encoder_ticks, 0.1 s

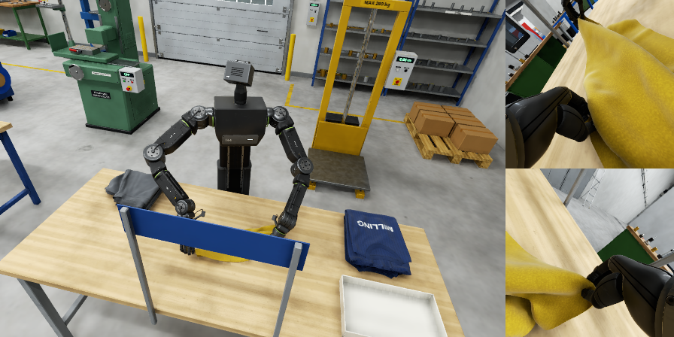R joints 63 49 -92 84 37 -38 58, 598 -261 84, 5 0 -100, 100 8 5, 1, tips 14 36 103, 17 51 105, 3 49 104, -11 45 102, -23 46 92. L joints 54 22 -79 53 91 -39 -45, 584 96 13, -2 3 -100, -48 87 3, 2, tips 13 -36 101, 17 -52 105, 3 -50 104, -10 -47 103, -23 -48 92. Torso joints 845. Base. Camera 1445 -180 1155, -80 16 -58, 14 99 7
2759,2606,1007,3003,2465,1621,2704,1,14,36,103,17,51,105,3,49,104,-11,45,102,-23,46,92,2661,2303,1150,2650,3080,1606,1536,2,13,-36,101,17,-52,105,3,-50,104,-10,-47,103,-23,-48,92,845,0,0,2048

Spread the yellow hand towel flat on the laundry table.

2760,2605,1007,3003,2466,1619,2704,0,15,51,95,17,39,101,3,45,102,-11,45,102,-23,46,92,2660,2311,1152,2655,3076,1615,1558,0,15,-49,96,17,-40,101,3,-47,103,-10,-46,103,-23,-48,92,845,0,0,2048
